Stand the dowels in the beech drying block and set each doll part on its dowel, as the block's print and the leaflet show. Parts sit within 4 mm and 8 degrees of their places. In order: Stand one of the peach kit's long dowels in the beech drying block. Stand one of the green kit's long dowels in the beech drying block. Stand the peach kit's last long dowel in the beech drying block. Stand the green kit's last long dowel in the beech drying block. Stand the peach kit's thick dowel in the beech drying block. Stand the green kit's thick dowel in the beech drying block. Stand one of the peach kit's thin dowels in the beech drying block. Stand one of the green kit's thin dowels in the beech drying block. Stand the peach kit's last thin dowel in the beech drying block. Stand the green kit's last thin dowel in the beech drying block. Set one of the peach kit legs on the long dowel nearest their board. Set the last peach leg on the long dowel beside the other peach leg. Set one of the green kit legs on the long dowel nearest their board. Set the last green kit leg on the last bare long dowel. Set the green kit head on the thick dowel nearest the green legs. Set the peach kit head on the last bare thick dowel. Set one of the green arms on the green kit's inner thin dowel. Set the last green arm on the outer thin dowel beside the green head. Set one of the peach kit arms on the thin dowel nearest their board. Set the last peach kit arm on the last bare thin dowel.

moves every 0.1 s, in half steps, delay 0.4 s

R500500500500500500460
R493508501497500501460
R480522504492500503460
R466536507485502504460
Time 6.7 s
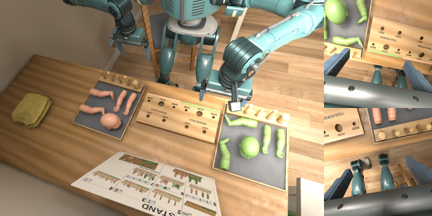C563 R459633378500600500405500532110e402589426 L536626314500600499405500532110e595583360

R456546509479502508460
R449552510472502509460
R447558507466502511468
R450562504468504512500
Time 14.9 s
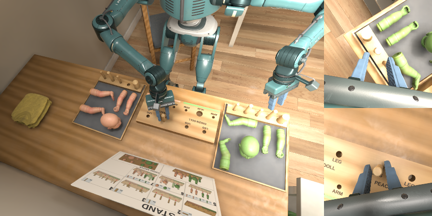C563 R485672320506592461402498481027e432612397 L600659324516592465411499455035e644606397

R499472513502500501500 L502516495
R498458519 L506526492
R496456518 L508534488
R496466514 L507538485
R499484506 L506536487
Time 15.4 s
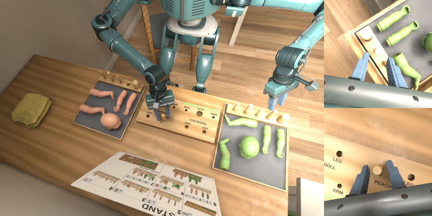C563 R485671321506592461402498481036e432611397 L601660324516592465411499455035e644606397

L504528491
R500500500 L503518493
L502510496
L501504498
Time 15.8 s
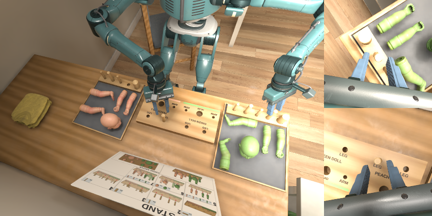C563 R485663325506592461402498481036e429607398 L602667321516592465411499455035e644606395

hold
hold
L500500500501500498464
hold
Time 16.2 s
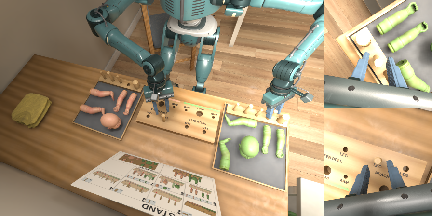C563 R485663325506592461402498481036e429606398 L603671320516592465411499455035e643607394

hold
hold
hold
hold
hold
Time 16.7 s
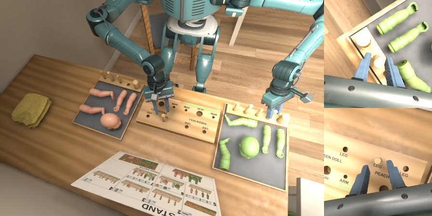C563 R485663325506592461402498481036e429606398 L603671320517592465410500455025e643606394

hold
R484498515500504500500 L500484500
R468496532500506500500 L499468497
R451492546500512500500 L490456484
R441490557501516498500 L477452468
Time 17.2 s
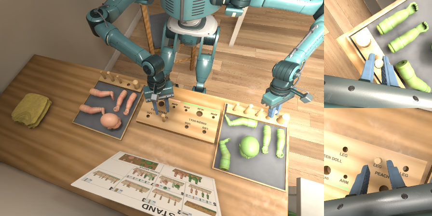C563 R485663325506592461402498481036e429606398 L603671320517592465411500455014e643606394

R435488565501518498500 L460448453
R431484570502520501500 L441448445e453464435
R428482573502524501500 L429450444e442458430
R429484573503526499500 L421456451e437462434
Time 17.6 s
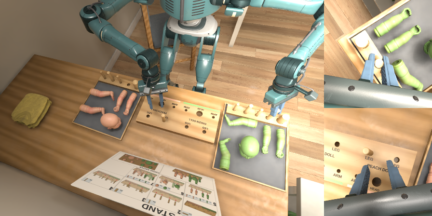C563 R477661332503592461401498488036e422605403 L601664317517592465411500455014e642606393

R429482573501526498500 L413464459e433468439
R428482573500526500500 L407470462e431472445
R425484574502528501500 L403474467e424476446
R427486574503528499500 L401478475e423480452
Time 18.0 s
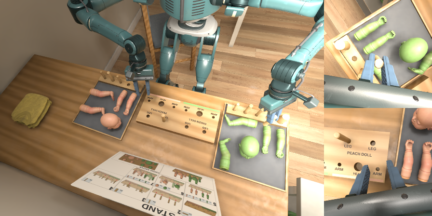C563 R462658347497592461400499504036e408602415 L588653306517592466411500455014e633599380

R427488574503530499500 L398484483e422484458
R426490572502530501500 L398490487e419490461
R424494571502530501500 L396496492e418492467
R423502568502532501500 L398502498499500502500e418494472
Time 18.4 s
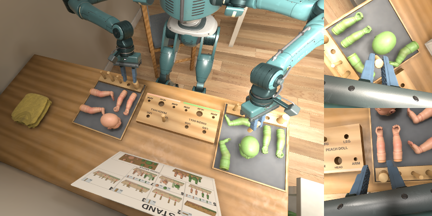C563 R447654363490592462403499524036e397601431 L568647299517592466411500455014e618592368

R428512557503530499500 L396508506e420500477
R439522543501524498500 L399516514e421504482
R456530524500516500500 L403524524e427506487
R474530508502508501500 L410532534e434512490
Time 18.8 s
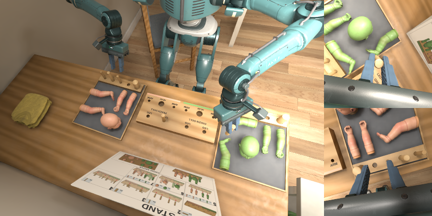C563 R433653377483592465409499542036e390601450 L548645296517592466411500455014e600590359

R489518500 L426542543e448512494
L439550552
R501500498 L461546548
L477540540
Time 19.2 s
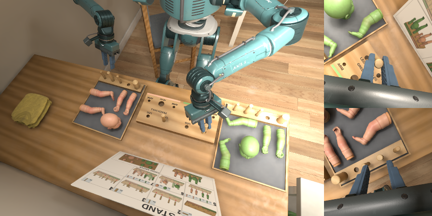C563 R419658387478592469419500558036e388604465 L524649300516593466411499455014e582590355

L492532523
L499524508502500501500
L502514501
hold
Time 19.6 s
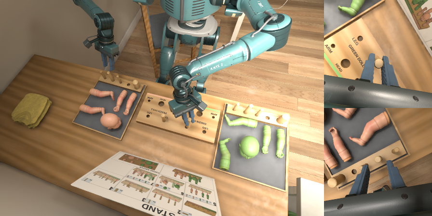C563 R418659387477593470419499558036e388605465 L512659310516592466411499455014e573593354

hold
hold
L500502500
L500506500497500501500
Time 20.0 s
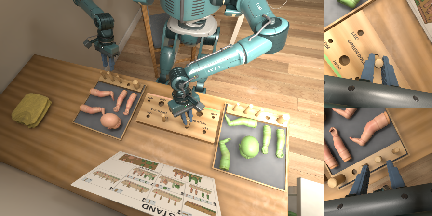C563 R418659387477593470419499558036e388605465 L512663312516593466411499455014e573596353

L501510498496500500500
L501512498
L500512500
L500512500
L500512500
L500512500
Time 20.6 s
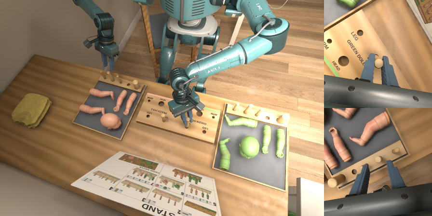C563 R418659387477593470419499558036e388605465 L512664312516592465411498455014e573596353

L500512500
L500510500
L500510500
L500512500
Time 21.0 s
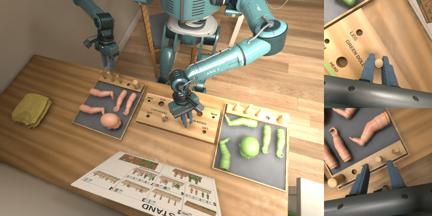C563 R418659387477593470419499558036e388605465 L512667312516592465411498455014e573598353

L500512500
L500512500497500501500
hold
hold
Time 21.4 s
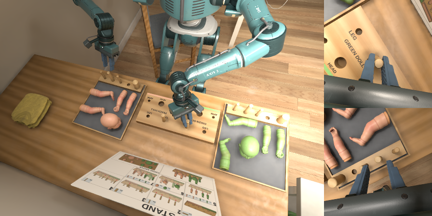C563 R418659387477593470419499558036e388605465 L512669312516592464411498455014e573599353

L501500498
hold
hold
hold
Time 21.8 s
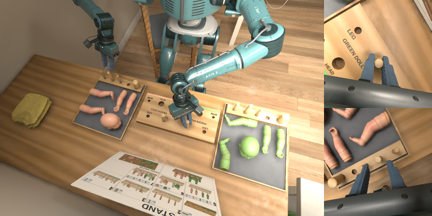C563 R418659387477593470419499558036e388605465 L512672312515592463411497455014e573600353

L501500498500500500521
hold
hold
hold
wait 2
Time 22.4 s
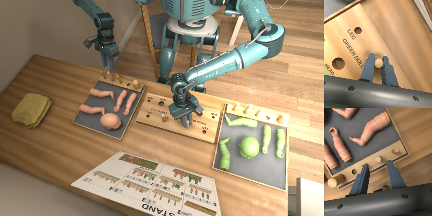C563 R418659387477593470419499558036e388605465 L512672312515592464411497455019e573600353

R498504499 L498494504
R495514496 L495476511e499482502
R493526492 L493460516e497472503
R492536490500502500500 L492454518
R492538488 L493462516
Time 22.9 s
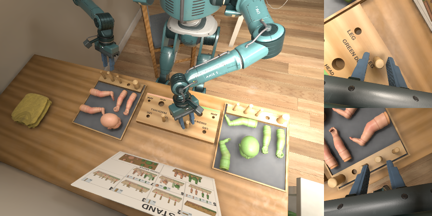C563 R418659387477593470419499558036e388605465 L512672312515592464411497455035e573600353

R492536488 L497480507
R493530490
R494522493
R497512497
